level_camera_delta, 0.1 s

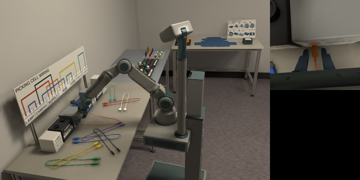R -493 928 1432, -44 89 12, 25 -1 97, 29. Base. Camera 980, -3 44 90, 100 8 0

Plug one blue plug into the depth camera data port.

R512475486500498500500
